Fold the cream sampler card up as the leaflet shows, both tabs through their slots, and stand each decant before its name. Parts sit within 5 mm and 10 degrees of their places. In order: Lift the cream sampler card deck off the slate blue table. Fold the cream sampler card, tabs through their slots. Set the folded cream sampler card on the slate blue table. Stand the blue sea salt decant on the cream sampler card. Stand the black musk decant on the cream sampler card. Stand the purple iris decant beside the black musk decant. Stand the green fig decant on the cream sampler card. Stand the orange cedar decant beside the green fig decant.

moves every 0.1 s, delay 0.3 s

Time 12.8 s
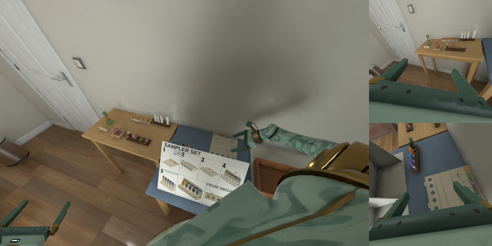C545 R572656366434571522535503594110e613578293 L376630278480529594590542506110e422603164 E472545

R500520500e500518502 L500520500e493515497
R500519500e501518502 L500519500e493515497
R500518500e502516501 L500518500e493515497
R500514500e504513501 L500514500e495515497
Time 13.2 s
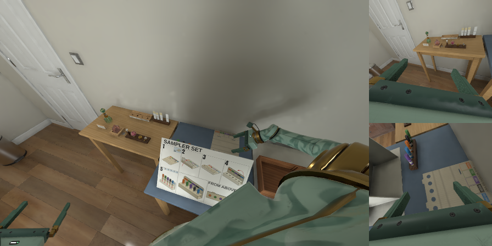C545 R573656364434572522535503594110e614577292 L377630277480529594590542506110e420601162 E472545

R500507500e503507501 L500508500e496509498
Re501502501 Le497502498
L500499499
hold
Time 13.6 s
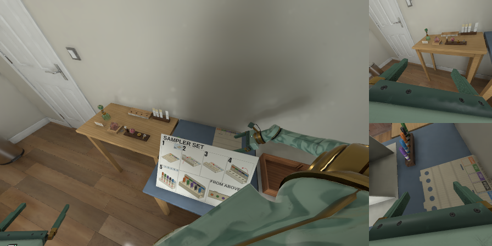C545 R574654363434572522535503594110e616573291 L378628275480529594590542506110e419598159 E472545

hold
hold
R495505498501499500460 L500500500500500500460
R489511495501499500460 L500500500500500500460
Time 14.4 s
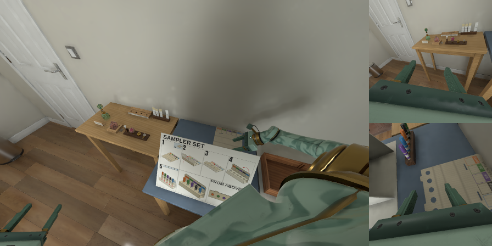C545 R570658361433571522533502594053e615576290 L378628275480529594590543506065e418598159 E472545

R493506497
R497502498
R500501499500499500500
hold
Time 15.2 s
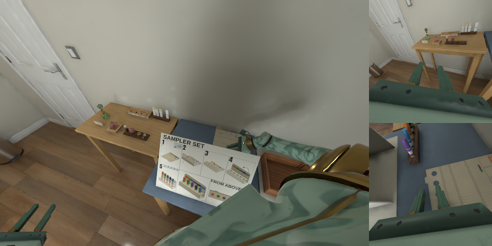C545 R564663358433571522531500595027e612581290 L378628275480529594590543506036e418598159 E472545

R500503500
R500505500
R499505500
R499505500
R500505500
R500505500
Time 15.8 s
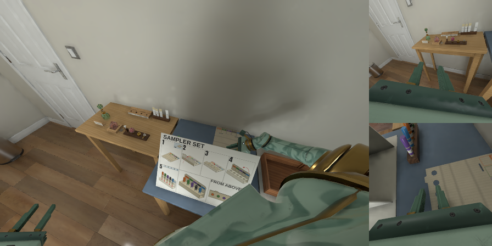C545 R564665358433571522531500595027e611582290 L378628275480529594590543506036e418598159 E472545

R500505500500501500500
R500505500
R500505500
R500505500
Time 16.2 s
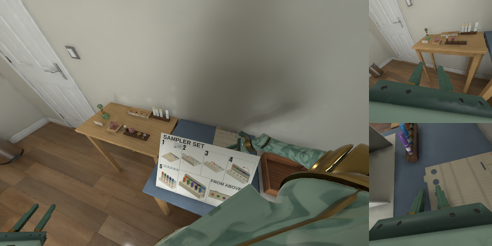C545 R564667359433571522531500595027e610584290 L378628275480529594590543506036e418598159 E472545

R500505500
R500504500
R500504500
R500505500
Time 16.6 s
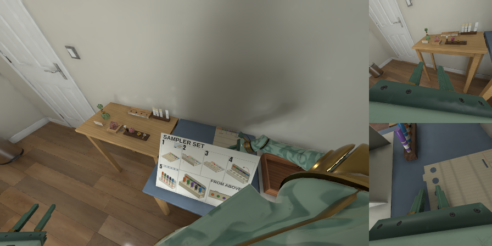C545 R564670359433571522532500595027e608586290 L378628275480529594590543506036e418598159 E472545

R500505499
R500500500
hold
R500500500
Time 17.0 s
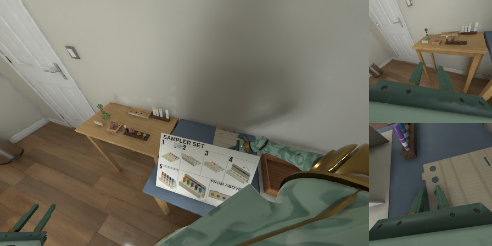C545 R563671359433571522532500595026e607587291 L378628275480529594590543506036e419598159 E472545

hold
hold
hold
hold
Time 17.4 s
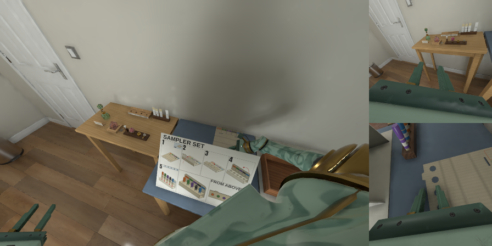C545 R563671359433571522532500595027e607587290 L378628275480529594590543506036e418598159 E472545

R500501499500500500497
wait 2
R500501499500500500497
hold
R500501499499500500497
hold
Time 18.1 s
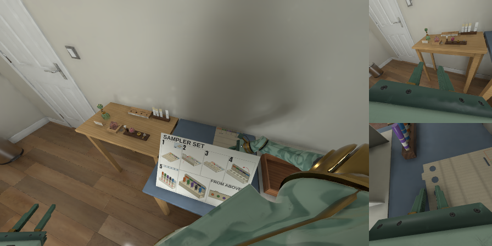C545 R564671359433571523532500595021e607587290 L378628275480529594590543506036e418598159 E472545

R500501499500500500497
hold
hold
R500501500499500500497
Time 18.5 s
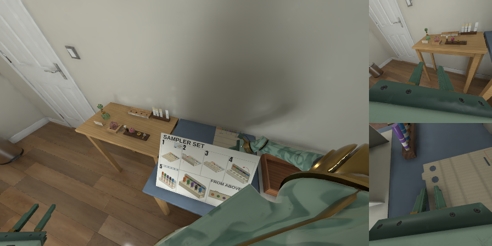C545 R564671359433570523532500595018e607587290 L378628275480529594590543506036e419598159 E472545

hold
hold
hold
hold
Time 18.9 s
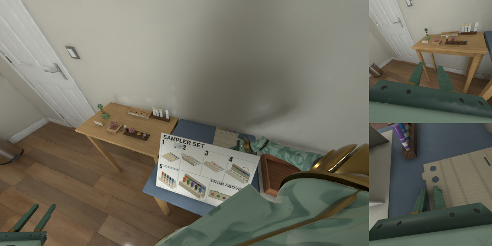C545 R564671359433570522532500595017e607587290 L378628275480529594590543506036e419598159 E472545

hold
R500499500
R500492500
R500483500
R501478497500499500500
R500476493498498502500
R496471488496496505500
R490464485494495508500 L501498500
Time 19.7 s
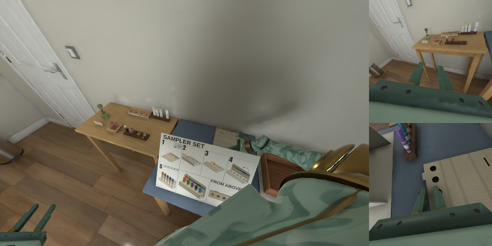C545 R564665358433571522531500595017e612582290 L378628275480529594590543506036e418598159 E472545

R481460489494495509500 L507490502501504501500
R475459495496495508500 L515479504501508502500
R471461500498495507500 L523469507502512504500
R469462502498496506500 L529461511503515505500
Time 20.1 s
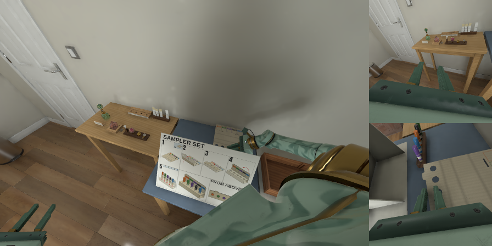C545 R561653353427566514526509596017e617572290 L379627275481528594590543506036e417597158 E472545

R469463504499496505500 L534459514505518507500
R468464504500496505500 L536460516506519508500e477488507
R467465504501496504500 L537462519506519509500
R467466504501496504500 L538464521507520511500
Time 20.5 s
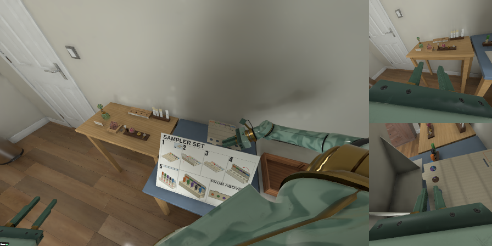C545 R548636353420560506519514597017e619566294 L389613279497524597587549490036e408589157 E472545

R467466503501495503500 L539467523508520512500
R467467502502494502500 L540470525509520513500
R467467501503494501500 L540473527509521514500e487513540
R466467500503493501500 L539475528509521515500e488514547
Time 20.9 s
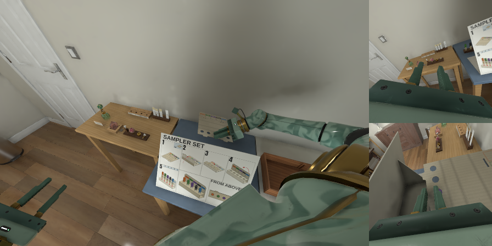C545 R532619355416555501510514598017e617563299 L407595289525516595570565471036e399589165 E472545

R466468499503492500500 L539478529509521516500e489511552
R467468497503492499500 L539481530509521517500e491508557
R467468495503491498500 L539483531510521518500e494505561
R467469493504489497500 L538485531509521518500e496501564
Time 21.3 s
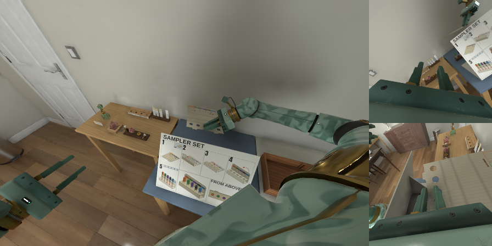C545 R517605354416555494500510600017e612564305 L424585302550513586543582463036e394594184 E472545

R468469491504487496500 L538487532509521518500
R468469488505486495500 L537490533509521519500
R469470484505485494500 L536492533508520520500
R472472481505484493500 L535493532507519519500
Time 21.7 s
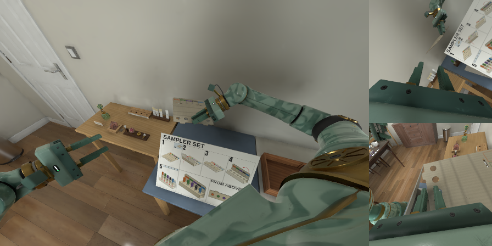C545 R504593352420558486486505599017e602567315 L439579314568518571512593465036e392594211 E472545

R479477483504486494500 L528495527506516516500
R486484486503489495500 L520496519505511512500
R492491491502493497500 L512497510503506507500
R496495495501497499500 L506498505501503503500
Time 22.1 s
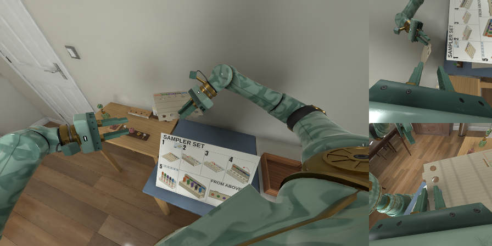C545 R492581344431567473465501594017e589564325 L454576328580532551477595478036e395587237 E472545

hold
R500499499
hold
hold
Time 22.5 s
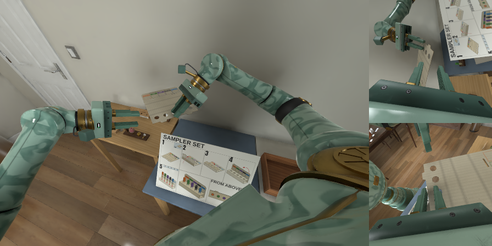C545 R489577341436571469457500590017e585563328 L458575333581537545467593483036e397584243 E472545

hold
L504503503503500494500
L509506506505500487500
L514507508506499482500e529530495
L517506510507499480500e536530497
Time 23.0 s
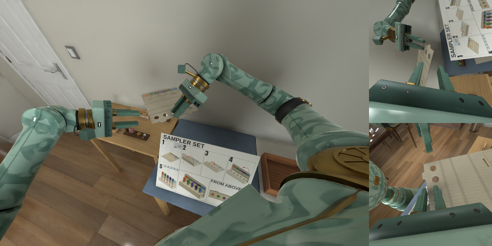C545 R489577341436571469457500590017e585563328 L459576333582534546470594485036e398585242 E472545

L522505512506499483500e536523502
L526504514504499489500
L525502513503500494500
L520501511501500498464
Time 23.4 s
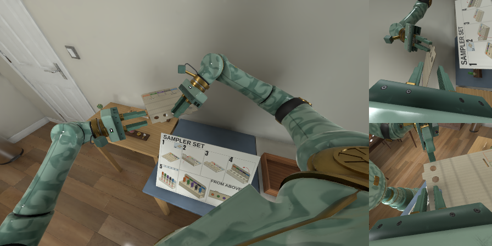C545 R489577341436571470457500590017e585563328 L468579338587505548498600495036e412597242 E472545

L511500506
L503499501500499500500
hold
hold
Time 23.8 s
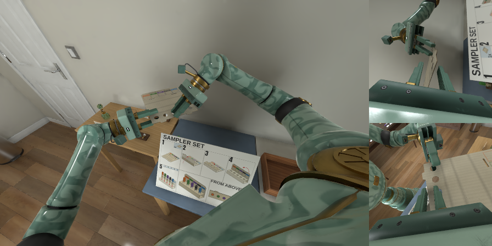C545 R489577341436571469457500590017e585563328 L475579342588501548501600496006e419598246 E472545

hold
hold
hold
hold
L500498499
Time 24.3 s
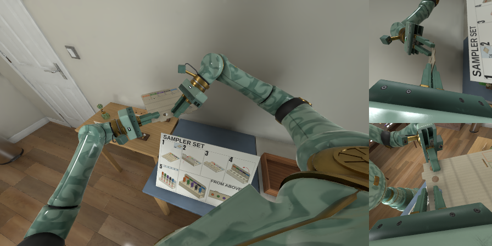C545 R489577341436570469457500590017e585563328 L475579342587502549500600496001e419598246 E472545

hold
hold
R500501500500500499508
hold
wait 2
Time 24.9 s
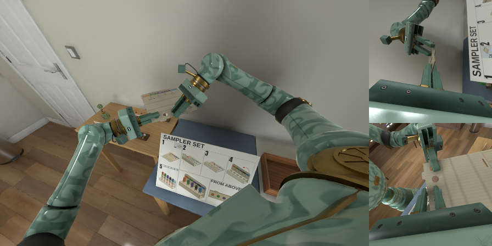C545 R489577341436571469457500590024e585563328 L475579342587502549500600496001e419598246 E472545

R499494499 L499500499
R497487498 L498499498501500500500
R491479495501499500500 L494497494504500502500
R484473490502498500500 L489495490507500504500
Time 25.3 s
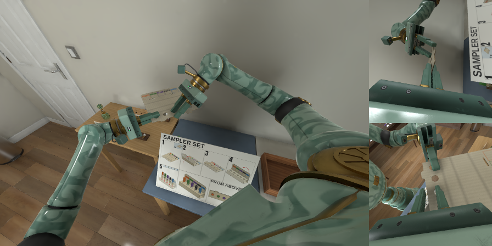C545 R488577341436571469457500590025e585562328 L475579342587501549501600496001e419598245 E472545

R476470484503497499500 L483493484510499506500
R469469479504497499500 L477492479514499508500
R466470476505496499515 L474492476517499509500
R468471475505496498500 L474492475519499510500
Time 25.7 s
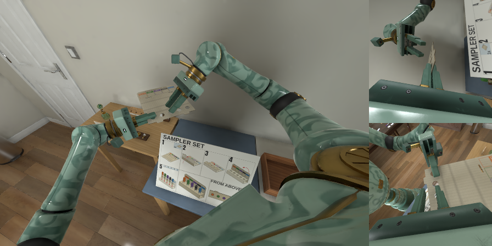C545 R482566337438572469454498589025e577558332 L470577338587501550495600506001e416599242 E472545

R472472477505497498500 L476494475520498511500
R477474479506497498500 L478496476520498511500
R482476482506497498500 L481498478520499511500e499508480
R487478485506498497500 L483500480520499511500
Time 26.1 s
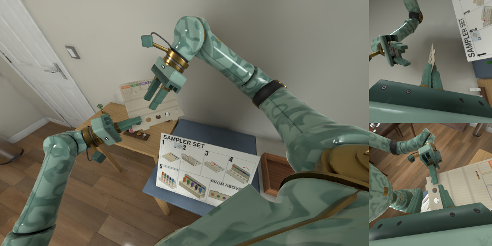C545 R468554327441576472450493586040e562550337 L459574328585500552480593532001e411602232 E472545

R492479489506498497500 L486503482520499511500
R496480491506498497500 L489505483520499511500
R501479494506499497500 L492508485520499510500
R507479496506500497500 L494510487520498510500
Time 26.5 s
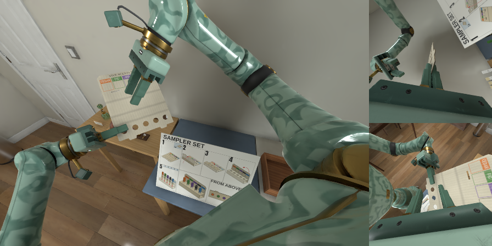C545 R462544320446581477446487583040e552540339 L451574319584499554464574557001e410605223 E472545

R512477498507500498500 L496512488520498511500
R518476500507501498500e506479498 L499514489519498511500
R522476500506501497500 L501516491518499510500e519509491
R523477500505501497500 L503516494517499509500
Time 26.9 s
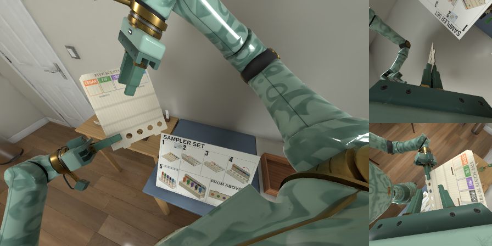C545 R465535319449585485445481581040e551530338 L448579313583496556452547574001e415609216 E472545

R522480500504501498500 L504514496514499508500
R518486500503501499500 L504511497509499506500
R511490500 L502506498506499503500
R506495500501500499500 L501503499
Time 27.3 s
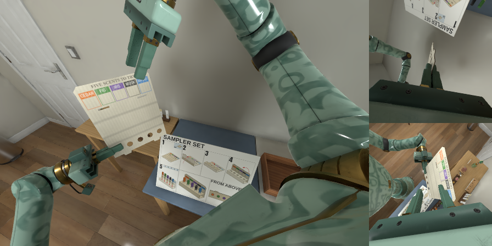C545 R474525319452588493446477581040e556521337 L449586310583494556446520582001e423613213 E472545

R502498499 L500501500501500501500
L500500500
hold
hold
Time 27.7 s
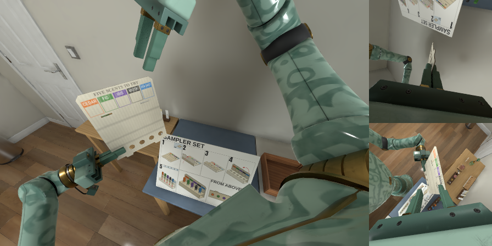C545 R477522319453588495446476580040e558519336 L450588309582493556445514582001e425613212 E472545

hold
R494500508494500496500
R487500516488500492500
R482501521484500489500
R480504522483501488500
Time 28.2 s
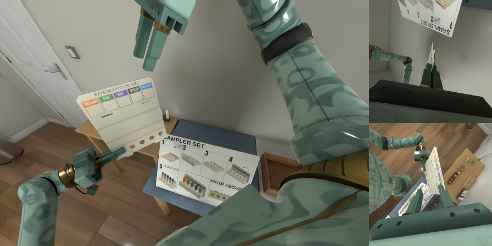C545 R475522321457589489445483582040e557518336 L450588309582494556445513582001e424613212 E472545

R480512516486501490500
R482521507490500493500
R486524500495500497500
R490525495498500499500
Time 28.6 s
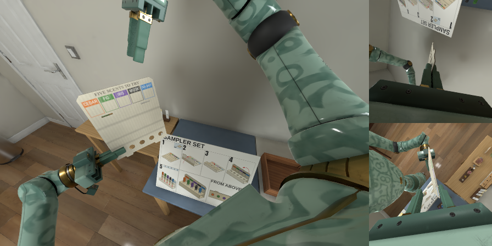C545 R468525329470591470444509583040e545514334 L450588309582494556445513582001e425613212 E472545

R493524492
R493523491e497520504
R493521491e496520503 Le501501500
R494520492500500500460
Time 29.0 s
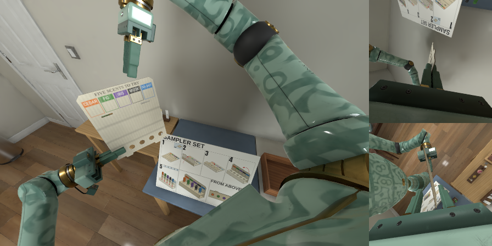C545 R463536327474590465444515582040e540521335 L450588309582494556445513582001e424613212 E472545

R497511495
hold
hold
hold
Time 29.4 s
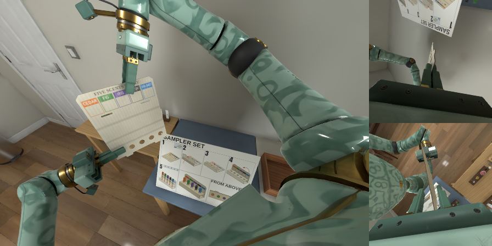C545 R460544324474590465445515582001e539528337 L450588309582494556445513582001e425613212 E472545

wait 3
R502498501502500501500 L502499502497500498500
R504496503504500502500 L503497506493500495500
R507494506506500504500 L504495511490501493500
R509493508508500505500 L505493514487501491500
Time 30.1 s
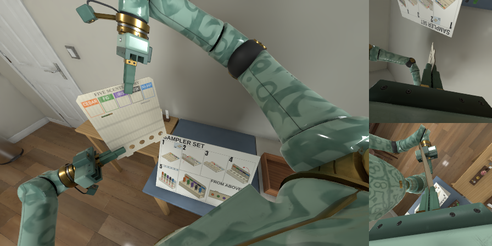C545 R461543325473590466445514582001e540527337 L450587310582494557445516582001e425613212 E472545

R510492510510500506500 L506492516485500489500
R511492510511500506500 L507491518483500488500
R512491511511500507500 L507489519482500488500
R512491511511499507500 L507489519482500487500e498494518
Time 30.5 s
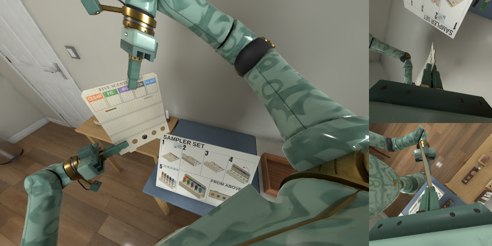C545 R464541328467591477444500583001e545526337 L452585316582493557449538577001e423612217 E472545

R511491511511499506500 L507488519482500487500e499494518
R511492511511500506500 L507488519482501487500
R512492510511500506500 L506487520482501487500
R512492511511499507500 L506486520482500487500
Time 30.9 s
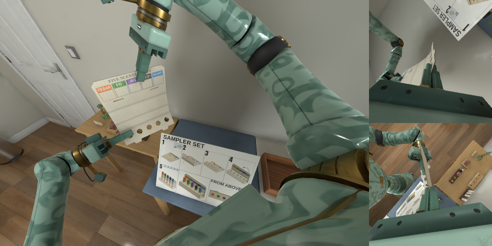C545 R469537334456590495445478581001e554526337 L455580325581493558462569561001e421609225 E472545

R511493511511499507500 L507486519482500487500
R511493511511499506500 L507486519482501487500
R511493510511500506500 L506485520482501487500
R511494511512500506500 L506484520482501487500
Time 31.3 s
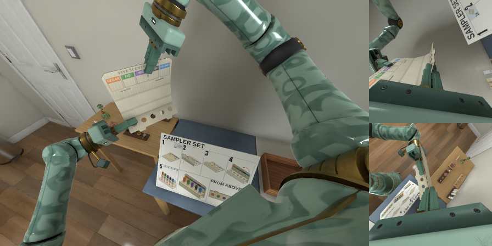C545 R474534338448585507448461576001e563527337 L458575333580494559475587542001e418605233 E472545

R511494511512499506500 L507484519482501487500e500488520
R511494511511499506500 L506483519483500488500
R511494512511499506500 L506483520483501488500
R511494512511499506500 L506483520482501487500
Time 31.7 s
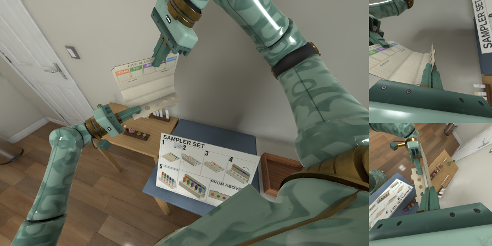C545 R479530343439577521452443567001e572529336 L460568342580495559494598516001e416599242 E472545

R511494511511499506500 L507484519482501487500
R511494511512499506500 L508484517482501487500
R511494512512500507500 L510484514482501487500
R510495512511500507500 L511484512482501488500
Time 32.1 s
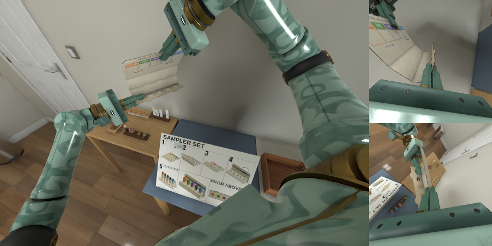C545 R484527349431564534459427554001e581533333 L463561352580496559515598486001e415592251 E472545

R510495512511499506500 L511484511482501488500
R510495511511499506500 L511484511483501487500
R510495511511500506500 L510485511484501488500
R509495510509500505500 L509486509486501490500
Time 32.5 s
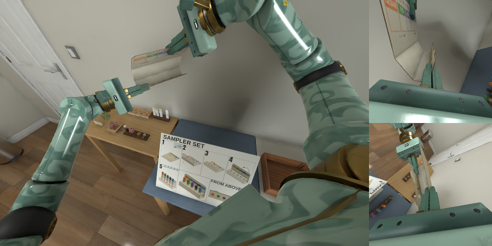C545 R489525355424549542467415540001e589538330 L468554358581497559532586460001e415584258 E472545

R506497507507500503500 L506489506490501493500
R504498504505500502500 L504492504493500495500
R502499503 L502496502496500497500
R501499501501500500500 L501498500
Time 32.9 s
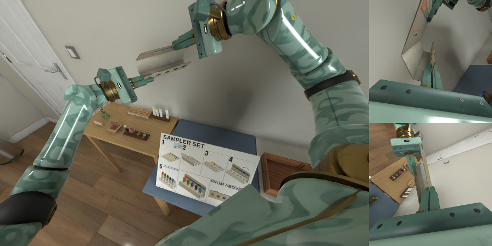C545 R492523358421539547472409529001e596541326 L471549361581497558542573445001e416578263 E472545

hold
L500499499500499499500
hold
hold
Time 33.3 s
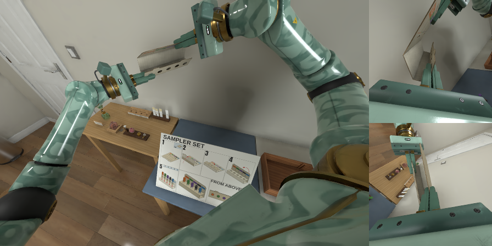C545 R492523359420537547473408527001e597541325 L472548362581497558543570443001e416577263 E472545

R501499500501500501500 L501497501498500499500
R502499501503499502500 L502494502496500497500
R504498503505499502500 L505492503493501495500
R505497505506499503500e506507495 L507490504491501494500
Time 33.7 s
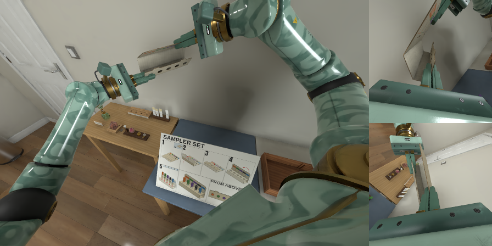C545 R493523359420536547474407527001e597541325 L472547362581497558545568442001e416577263 E472545

R506497507506499504500 L507488506490501493500
R506498508507499504500 L507488507488501492500
R507497509508499504500 L508487507488501491500
R507497508508499504500 L508487507488501491500
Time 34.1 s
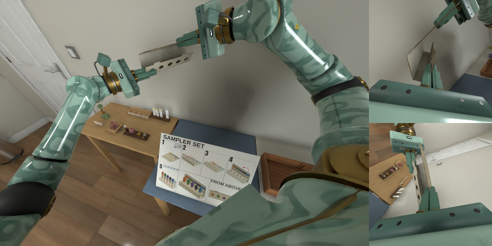C545 R495522362418529549478404519001e601544322 L474544364581497558549556434001e417573266 E472545

R506497507507500504500 L507487507489501492500
R505497506506500504500 L506489506491501494500
R504498505504500503500 L505492504493501495500
R502499503503500502500 L503495503495500497500
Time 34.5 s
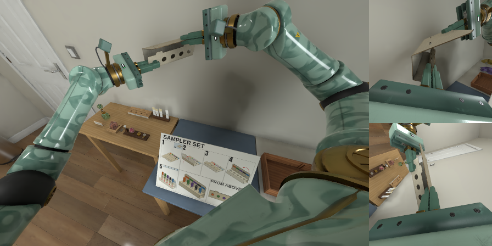C545 R498521366416517551484402507001e605545318 L477538368582496557554537424001e418567270 E472545

R501499501 L501496502497500498500
R500499500 L501498501
hold
hold
